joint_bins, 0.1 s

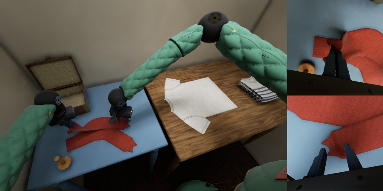R joints 106 6 -122 93 -74 60 -55, 730 158 855, -1 0 -100, 73 69 -1, 38. L joints 91 54 -96 90 -90 84 23, 852 400 910, 0 0 -100, -23 -97 0, 4. Torso joints 630. Base. Camera 357 311 1522, 51 -42 -75, -64 -77 0

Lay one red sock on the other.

126 127 127 126 127 127 123 89 128 128 128 128 128 128 128 12 127 128 128 128
